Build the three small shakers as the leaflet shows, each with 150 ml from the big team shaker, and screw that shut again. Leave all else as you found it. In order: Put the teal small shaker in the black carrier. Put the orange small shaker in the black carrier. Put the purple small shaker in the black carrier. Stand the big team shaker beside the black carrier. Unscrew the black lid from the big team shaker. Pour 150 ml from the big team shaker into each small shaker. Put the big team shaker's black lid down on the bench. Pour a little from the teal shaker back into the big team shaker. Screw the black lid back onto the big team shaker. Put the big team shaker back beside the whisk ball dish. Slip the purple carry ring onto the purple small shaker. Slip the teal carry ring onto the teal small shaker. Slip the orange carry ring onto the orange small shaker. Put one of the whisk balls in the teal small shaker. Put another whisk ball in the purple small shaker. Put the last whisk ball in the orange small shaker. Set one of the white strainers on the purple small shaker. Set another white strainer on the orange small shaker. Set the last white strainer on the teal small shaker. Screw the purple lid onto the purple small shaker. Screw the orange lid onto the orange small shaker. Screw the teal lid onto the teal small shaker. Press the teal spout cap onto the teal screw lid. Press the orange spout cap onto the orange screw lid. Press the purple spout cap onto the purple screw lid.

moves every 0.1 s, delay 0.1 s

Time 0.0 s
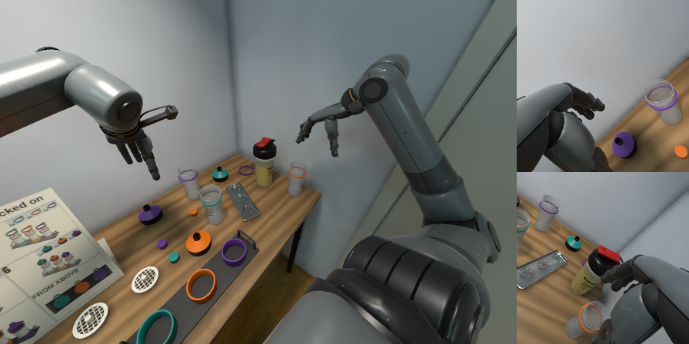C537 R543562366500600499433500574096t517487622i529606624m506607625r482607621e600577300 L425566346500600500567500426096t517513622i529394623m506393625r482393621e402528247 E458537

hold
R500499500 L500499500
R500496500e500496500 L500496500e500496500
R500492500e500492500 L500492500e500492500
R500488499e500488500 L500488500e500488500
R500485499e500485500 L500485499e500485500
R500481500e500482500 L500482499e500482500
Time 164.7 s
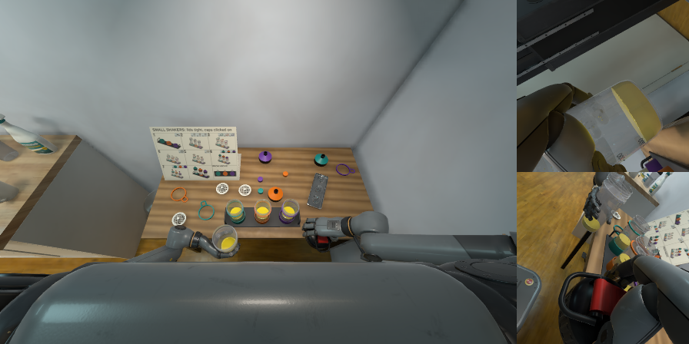C558 R557677287501600500403501523093t517491623i529601624m506600625r483594621e626559254 L474693286586523545455493589051t520491622i527419624m506428627r485423620e400607240 E500558

R453481494500485500500
R454480494500485500500
R453480495500485500500
R453481496499486500500 L500500500
R453481495499486500500
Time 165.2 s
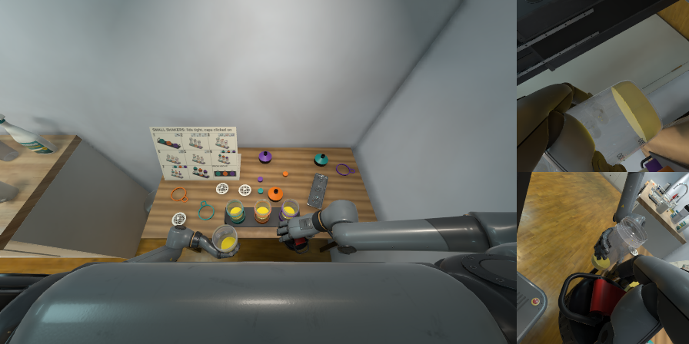C558 R531666284500600501400500494093t516490622i528600625m506599625r483594621e621564265 L474693286586523545455493589051t520491622i527419624m506428627r485423620e400607240 E500558

R453480494500485501500
R453480495500485501500
R453480495500485500500
R452483494500485500500
R451486494500485500500
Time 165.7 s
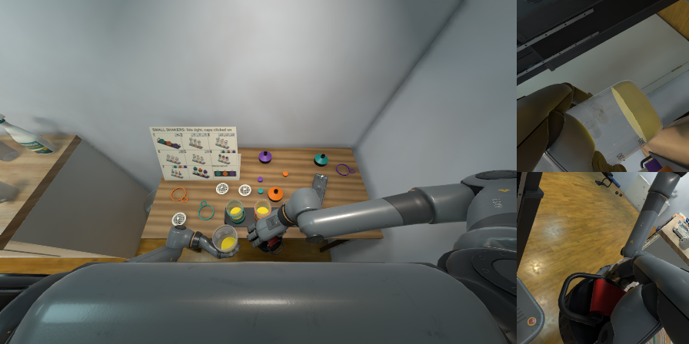C558 R505656281500600500406500466093t516490622i528600625m506599625r483594621e608573284 L474693286586523545455493589051t520491622i527419624m506428627r485423620e400607240 E500558

R450491495500485500500
R449496495499484501500
R449498495499484501500
R450498494500485501500
R459499494500488500500
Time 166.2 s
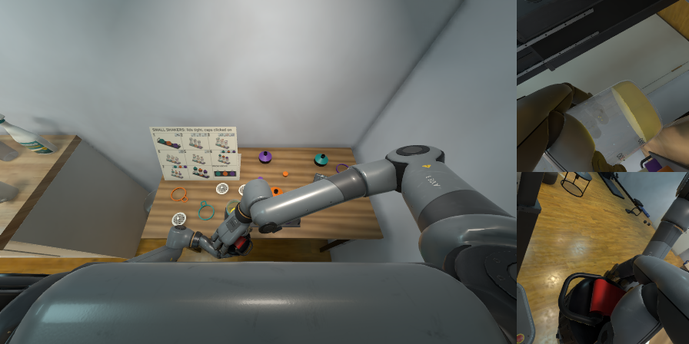C558 R478652278500600500420500439093t516490622i528600625m506599625r483594621e580578302 L474693286586523545455493589051t520491622i527419624m506428627r485423620e400607240 E500558

R471499496500489500500
R485499499500480501500
R496500500500468501500
R500500500500461501500
R500499500500460500500
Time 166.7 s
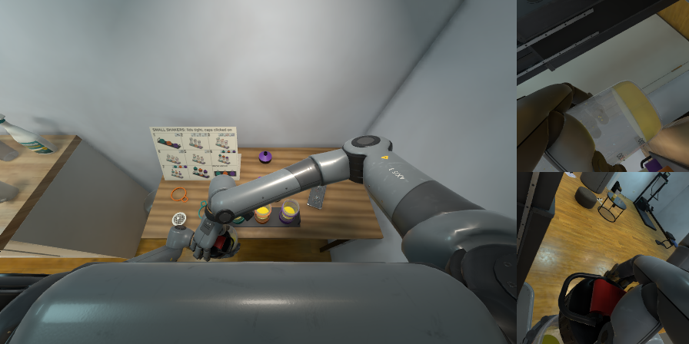C558 R465652276500600500449500414093t516490622i528600625m506599625r483594621e558577308 L474693286586523545455493589051t520491622i527419624m506428627r485423620e400607240 E500558

R499499499501460499500
R500500499501460499500
R501500500500460500500
R501500500500461500500
R501500500501467499500e473501491
